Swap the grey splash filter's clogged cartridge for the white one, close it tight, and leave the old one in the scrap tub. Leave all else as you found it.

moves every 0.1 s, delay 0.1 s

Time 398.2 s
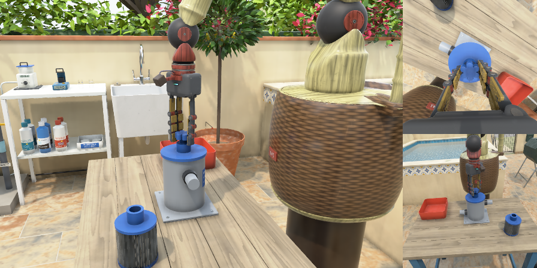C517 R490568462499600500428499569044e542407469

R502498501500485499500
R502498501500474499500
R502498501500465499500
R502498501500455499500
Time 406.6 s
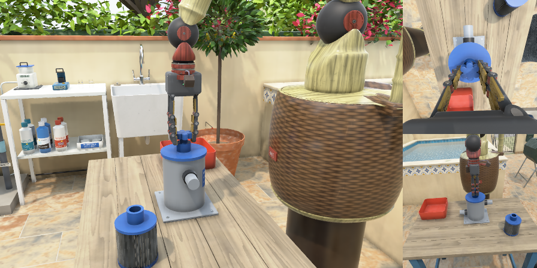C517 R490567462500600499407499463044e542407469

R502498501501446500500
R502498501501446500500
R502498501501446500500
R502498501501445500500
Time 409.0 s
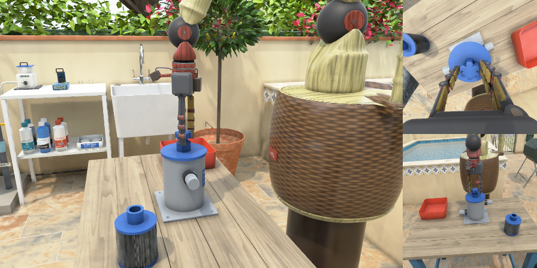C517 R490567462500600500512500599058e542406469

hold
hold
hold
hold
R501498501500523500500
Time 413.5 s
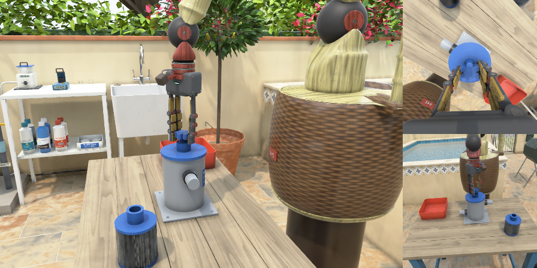C517 R490567462499600500420500560044e542406469

R502499500500457500500
R502499500500448500500
R502499500501446500500
R502499500501446500500
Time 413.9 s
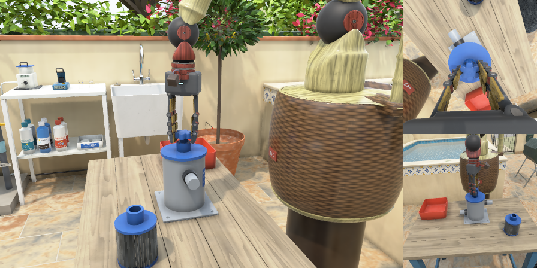C517 R490567462500600499401500513044e542406469

R502499500501446500500
R502499500501446500500
R502499500501445500500
R502499500501445500500
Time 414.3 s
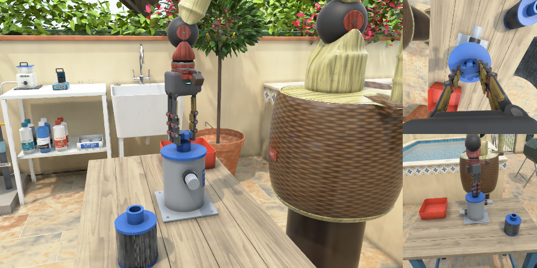C517 R490567462500600499422499438044e542406469

R502499500501446500500
R502499501501446501500
R502499501501445501500
R502499501501445501500
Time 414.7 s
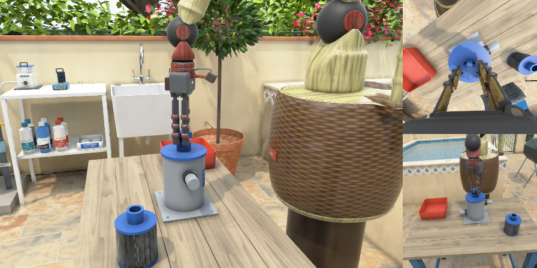C517 R490567462500600499491499400044e542406469

R502499501501446500500
R502499501501446501500
R502499501501445501500
R502499501501445501500
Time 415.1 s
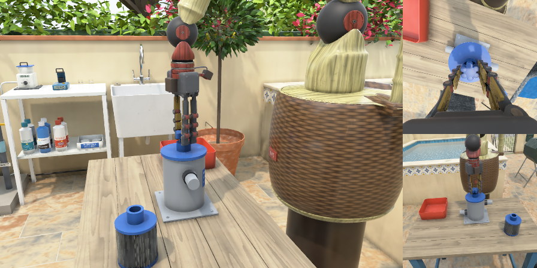C517 R490567462500600499565499424044e542406469

R502499501501446501500
R502499501501446501500
R502499501501445501500
R502499501500445501500
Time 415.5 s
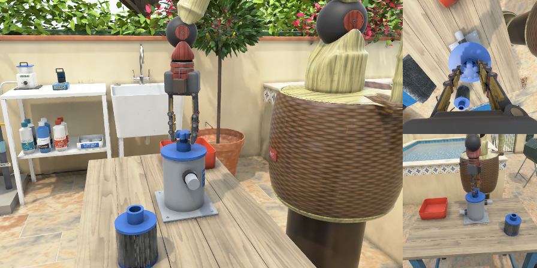C517 R490567462501600499600499495044e542406469

R502499501500446502500
R502499501500446502500
R502499501500446501500
R502499501500445501500
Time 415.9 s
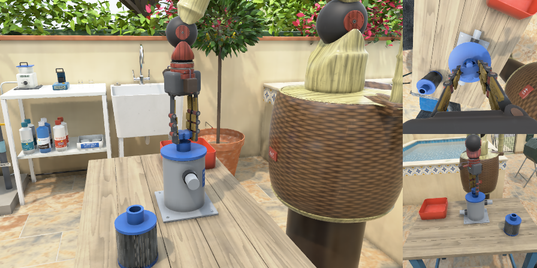C517 R490567462501600500573499569044e542406469

R502499501500449501514
R502499501499468501500
R502499501499488501500
hold
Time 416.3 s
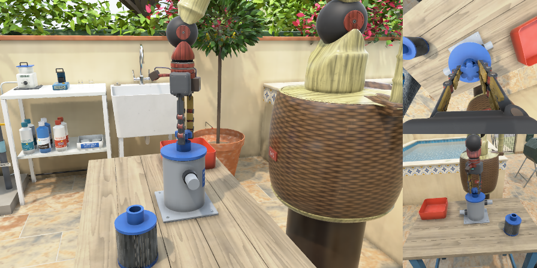C517 R490567462501600500514500599044e542406469

R500498501
hold
hold
hold
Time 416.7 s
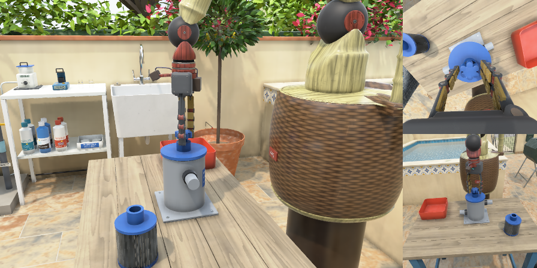C517 R490567462500600500512500599058e542406469

hold
hold
R501498501500522500500
R501498501500545500500
R501499501500554500500
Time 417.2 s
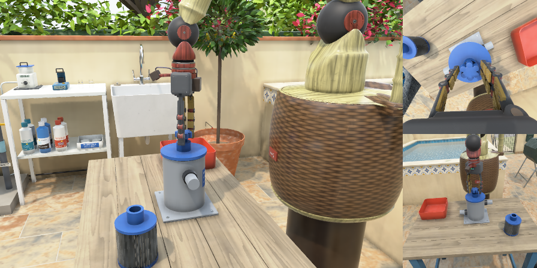C517 R490567462500600500525500597058e542406469

R501499501500554500500
R501499501500554500500
R501498501499554500500
R501498501499553500500
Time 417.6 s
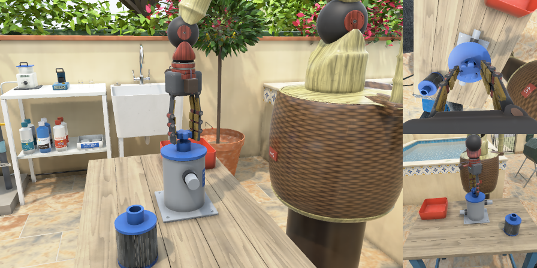C517 R490567462500600500587500549058e542406469

R501498501500553500500
R501499501500554500500
R500499501500554500500
R501499501500554500500
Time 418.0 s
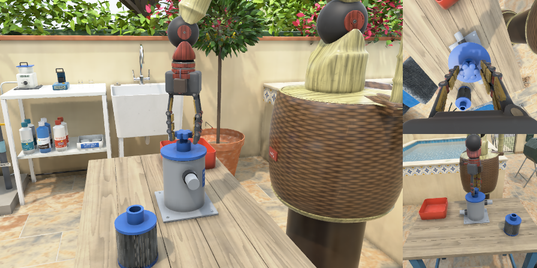C517 R490567462500600500596500472058e542406469

R501498501500554500500
R501498501499554500500
R501498501499553500500
R501499501500553500500
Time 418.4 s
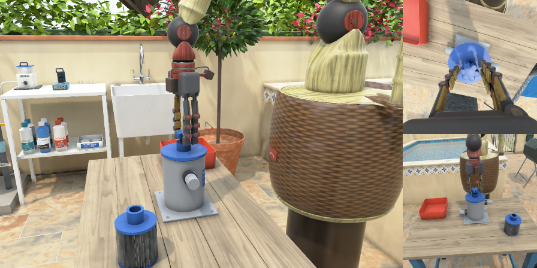C517 R490567462500600500546500411058e542406469

R501499501500554500500
R500499501500554500500
R501498501499554500500
R501498501499554500500
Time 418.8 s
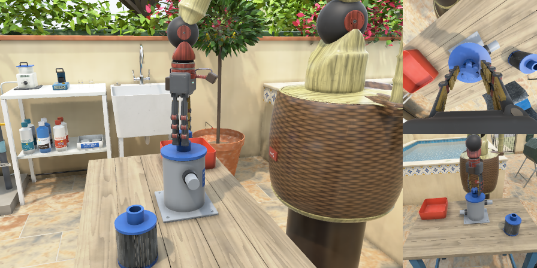C517 R490567462500600500468500405058e542406469

R501498501500554500500
R501499501500553500500
R501499501500553500500
R501499501500554500500
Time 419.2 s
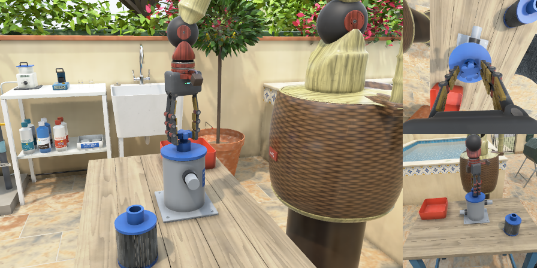C517 R490567462500600500410500457058e542406469

R501498501500554501500
R501498501500554501500
R501498501499550500500
R501499501499531500500
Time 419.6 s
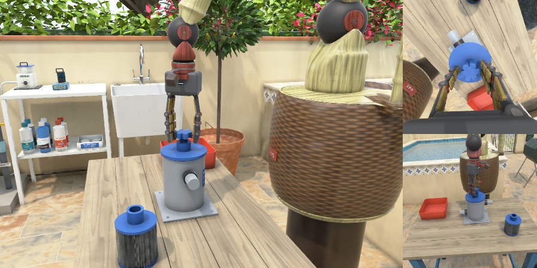C517 R490567462500600500407500536058e542406469

R501499501500511500500
hold
R501498501500500500476
hold
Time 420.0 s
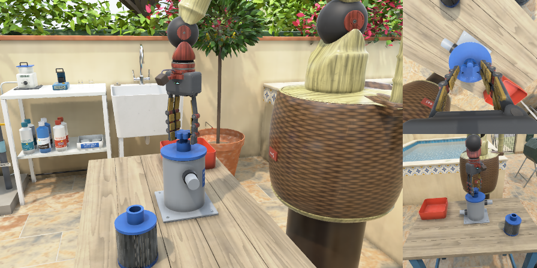C517 R490567462500600500420500560058e542406469

hold
hold
hold
hold
hold
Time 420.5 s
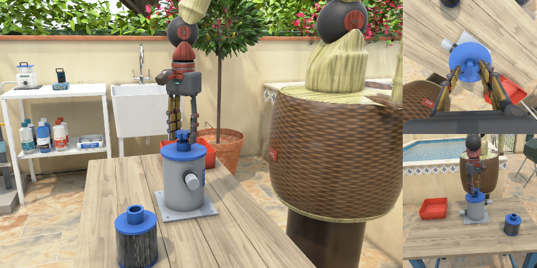C517 R490567462500600500420500560048e542406469

hold
hold
hold
R502499500500496500500
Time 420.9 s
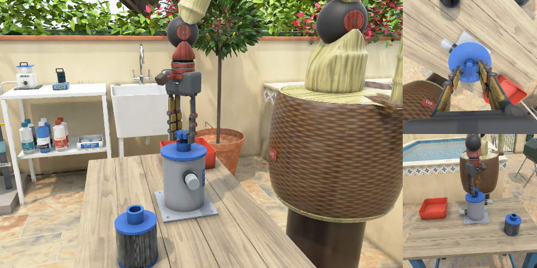C517 R490567462500600500420500560044e542406469

R502499500500477500500
R502499500500457500500
R502499500500448500500
R502499500500446500500
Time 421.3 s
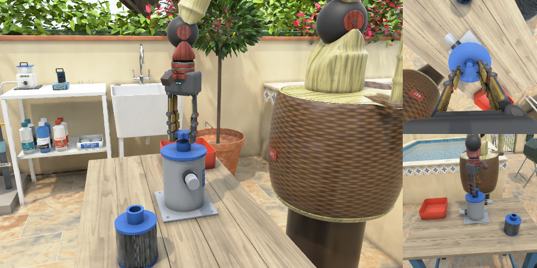C517 R490567462500600500405500532044e542406469

R502498500500446500500
R502498500500446500500
R502499500500446500500
R502499500500445500500
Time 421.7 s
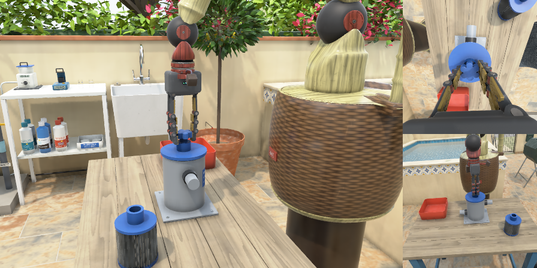C517 R490567462500600500411500454044e542406469

R502499500500445500500
R502499500500446501500
R502499500500446501500
R502499500500445501500
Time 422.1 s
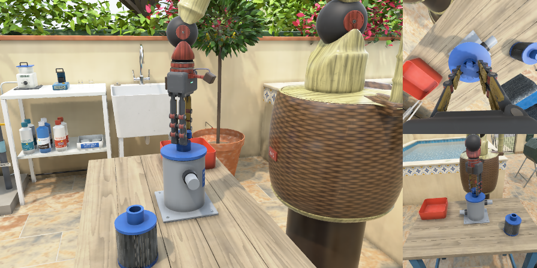C517 R490566462500600500471500404044e542406469

R502499501501445501500
R502499501501446501500
R502499501501446501500
R502498501501446500500
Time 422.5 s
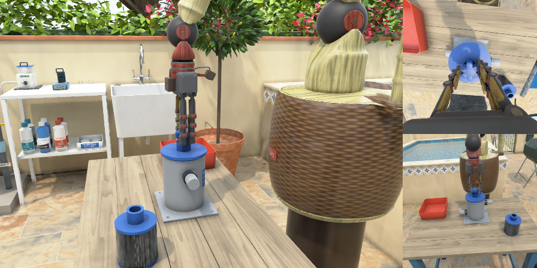C517 R490566462500600499549499413044e542406469

R502499501501445501500
R502499501501445501500
R502499501501446501500
R502499501501446501500
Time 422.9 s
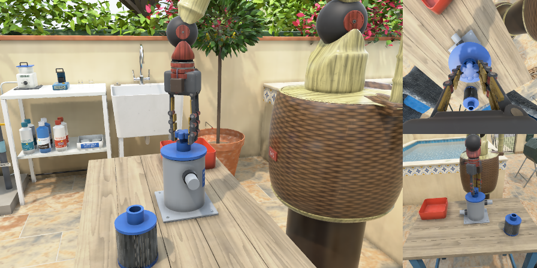C517 R490566462501600499597499476044e542406469

R502499501500446501500
R502499501500446501500
R502499501500445501500
R502499501500445501500
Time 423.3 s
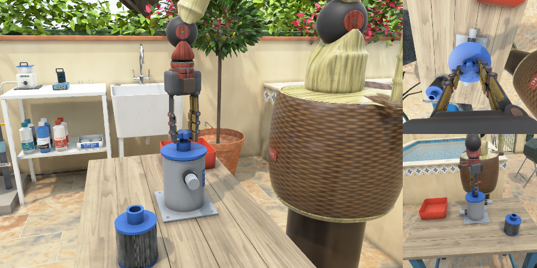C517 R490566462501600500585499553044e542406469

R502499501500446501500
R502499501500450501514
R502499501500468501500
hold
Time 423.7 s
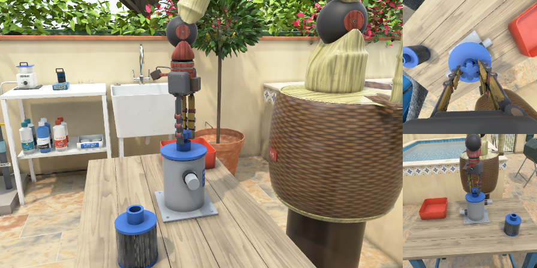C517 R490566462501600500523500597044e542406469

hold
hold
R500498501
hold
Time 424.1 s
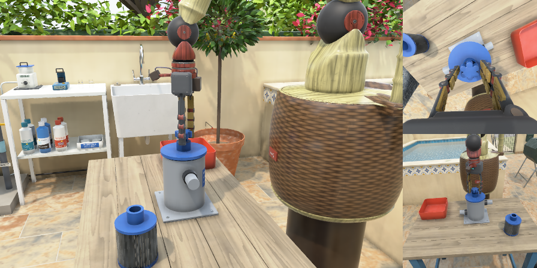C517 R490566462500600500513500599058e542406469

hold
hold
R501498501500522500500
R501498501499544500500
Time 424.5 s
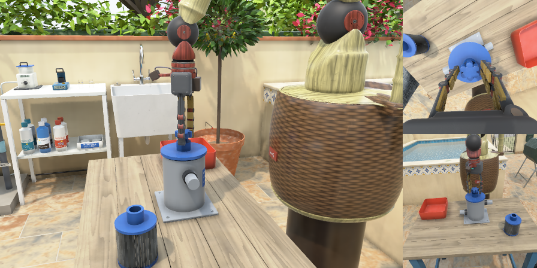C517 R490566462500600500516500599058e542406469

R501498501499553500500
R501499501500554500500
R501499501500554500500
R500499501500554500500
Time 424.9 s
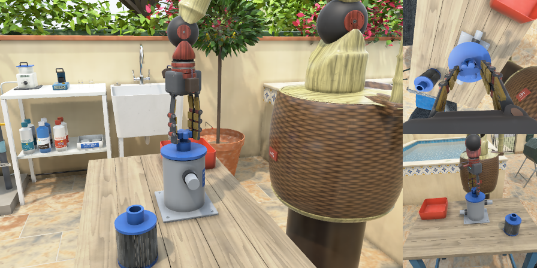C517 R490566462500600500581500558058e542406469

R501498501500554500500
R501498501500554500500
R501499501500554500500
R501499501500553500500
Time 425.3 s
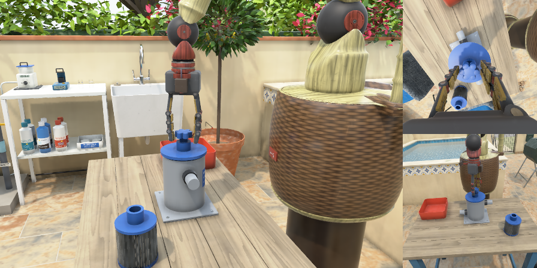C517 R490566462500600500598500481058e542406469

R501498501500553500500
R501498501499554500500
R501499501499554501500
R501499501500554500500
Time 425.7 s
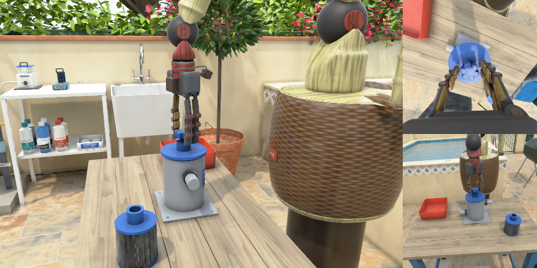C517 R490566462500600500555500416058e542406469

R501498501500554500500
R501498501500554500500
R501499501499553500500
R501499501499553500500
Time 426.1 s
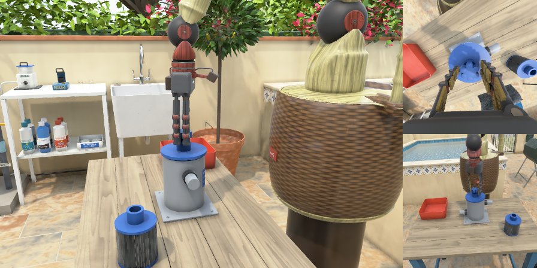C517 R490566462500600500477500403058e542406469

R501498502499554500500
R501498501500554500500
R501498501500554500500
R501499501500554500500
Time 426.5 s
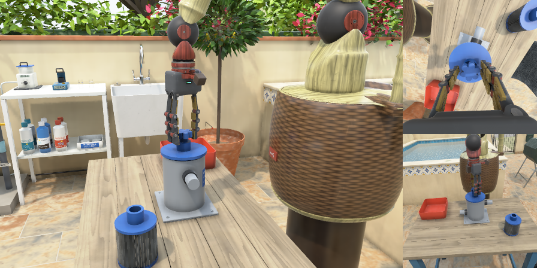C517 R490566462500600500414500449058e542406469

R501499501499554500500
R501499501499553500500
R501498501500553500500
R501498501500550500500
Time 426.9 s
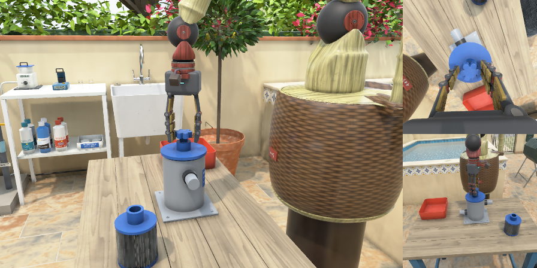C517 R490566462500600500403500526058e542406469

R501498500500532501500
R501499501
R501499501500501500500
R501499501500500500476
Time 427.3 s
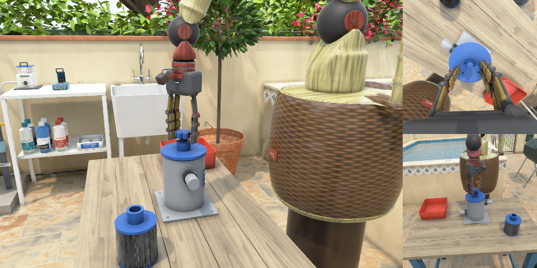C517 R490566462500600500420500560058e542406469

hold
R501498501
hold
hold
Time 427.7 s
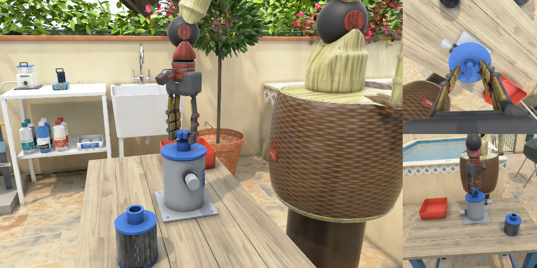C517 R490566462500600500420500561052e542406469

hold
hold
hold
R502499501500496500500
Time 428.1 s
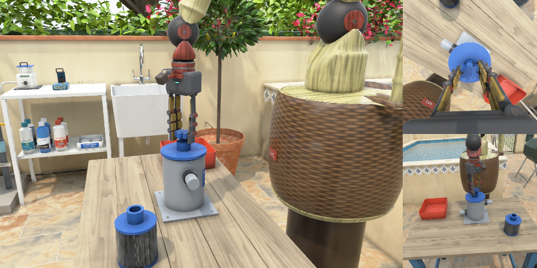C517 R490566462499600500420499561044e542406469

R502499501500478500500
R502499501500459500500
R502499501500450499500
R502499501500448500500
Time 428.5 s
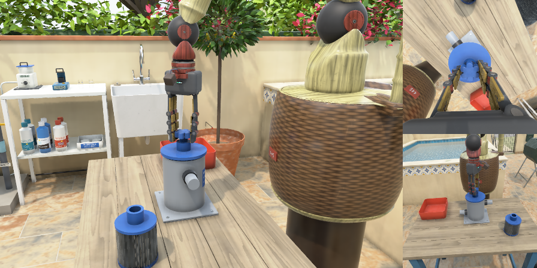C517 R490566462499600500403500524044e542406469

R502499501501448500500
R502499501501448500500
R502499501501448500500
R502499501501448500500
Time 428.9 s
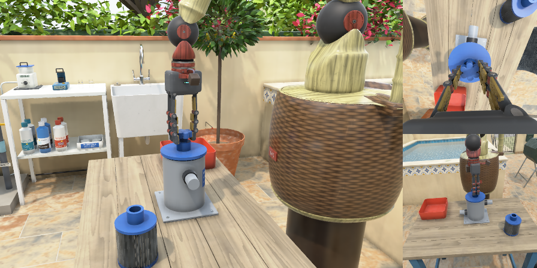C517 R490566462500600499414499449044e542406469

R502499501501448500500
R502499501501448500500
R502499501501448500500
R502499501501448501500
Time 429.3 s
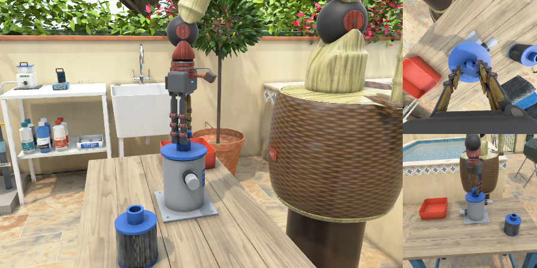C517 R490566462500600499475499403044e542406469

R502499501501448501500
R502499501501448501500
R502498501501448500500
R502498501501448501500
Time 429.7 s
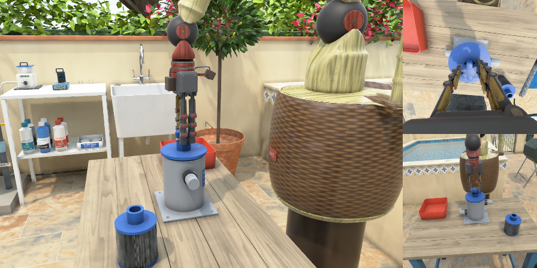C517 R490566462500600499550499413044e542406469

R502497501501448501500
R502496501501448501500
R502496501501448501500
R502495501501448501500
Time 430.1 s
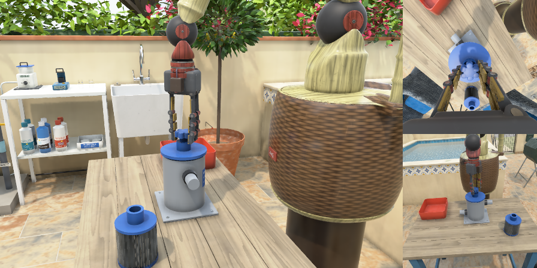C517 R490566462501600499596499473044e542406469

R502494501501448501500
R502494501501452501500
R502494501500470502500
R502495501500489501500
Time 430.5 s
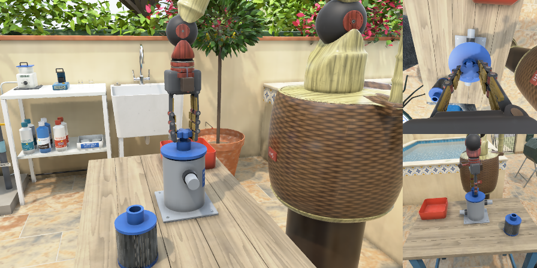C517 R490565462500600500590500543044e543406469

R501498501
hold
R501497501
R501482501
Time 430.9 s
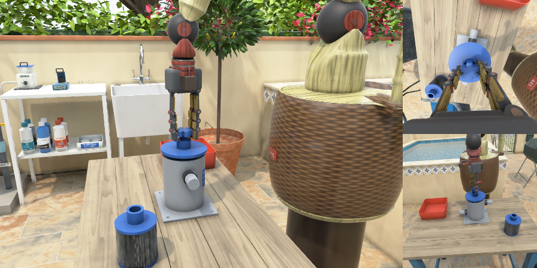C517 R490565462500600500588500547044e543405469

R500465502
R496454504500497500500
R487453507500494500500
R471467514500493499500
